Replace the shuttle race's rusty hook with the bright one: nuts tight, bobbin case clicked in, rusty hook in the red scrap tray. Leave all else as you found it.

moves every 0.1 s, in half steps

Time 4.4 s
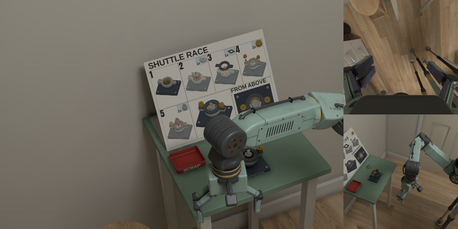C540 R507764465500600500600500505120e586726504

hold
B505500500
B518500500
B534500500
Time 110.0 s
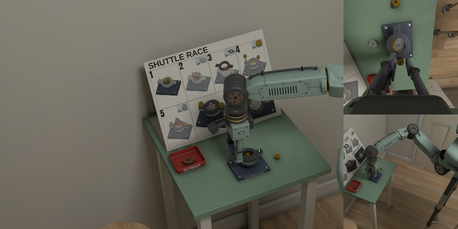C540 R521807558500600500527500404024e609737541

R500500500500408500500e504520507
R500500500500392500500
R500500500500390500500e501522506
R500500500500388500500
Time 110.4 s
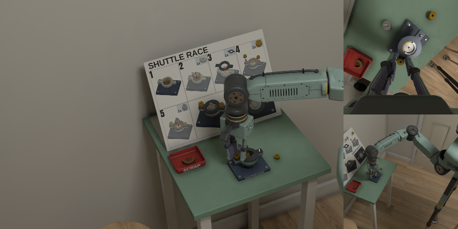C540 R521807558500600500589500454024e610742543

R500500500500388500500e503520505
R500500500500390500500
R500500500500390500500e496516505
R500500500502390499500
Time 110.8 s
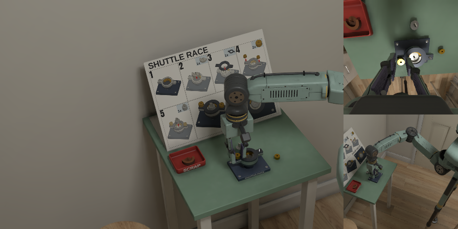C540 R521807559500600500594500535024e610747544

R500500500502390499500e498516504
R499500498500388500500
R498500501500388500500e499514503
R500500500500388500500
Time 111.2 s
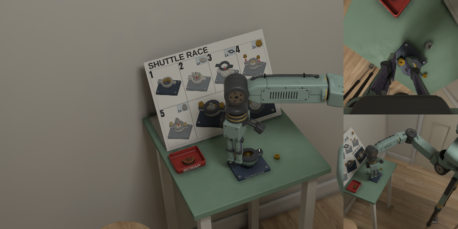C540 R520807558500600500537500593024e610751545

R500500500500390500500e497510502
R500500500502390499500
R500500500502390499500
R500502500500390500500e501512502
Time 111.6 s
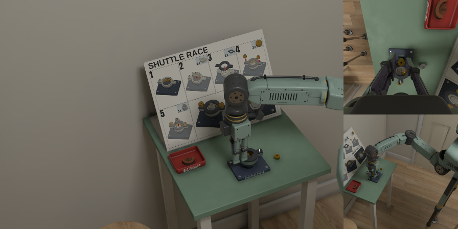C540 R520807558500600500456500590024e610754545

R500502500500390500500
R500500500500388500500e497512502
R500500500500390500500
R500500500500388500500e498506501
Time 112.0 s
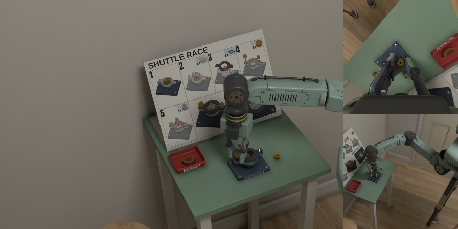C540 R520807558500600500404500528024e609757546

R500500500502388499500
R500500500502388499500e498508501
R500500500500388500500
R500500500500388500500e498508501
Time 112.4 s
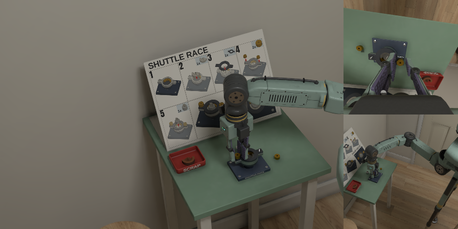C540 R520807558500600500415500447024e609759546

R500500500500396500500
R500500500500424500500e500502500
R500500500500456500483
R501500502500480500500
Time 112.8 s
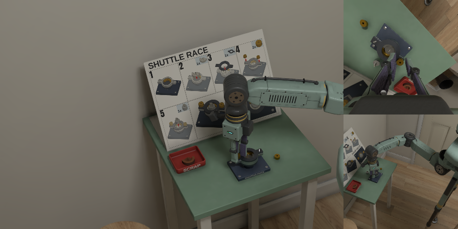C540 R520807558500600500451500413021e609759546

R500500500500492500500
hold
hold
R500500500500546500500
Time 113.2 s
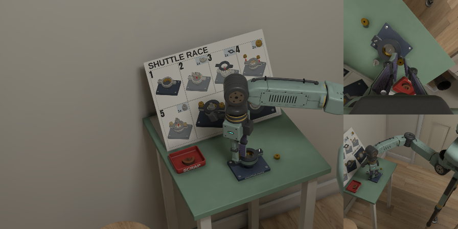C540 R520807559500600500449500414015e609760546

R500500500500592500500e502492499
R500500500500612500500
R501500497500610500500e502490499
R501500497500610500500
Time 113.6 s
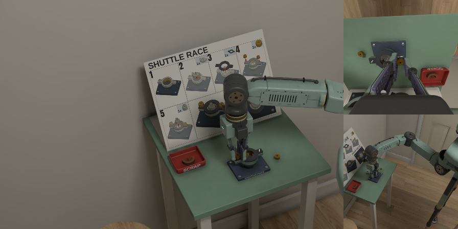C540 R520807559500600501402500479015e609758546

R501500497498608501500e502488499
R501500497498610501500
R501500497500612500500e503488498
R501500497500612500500
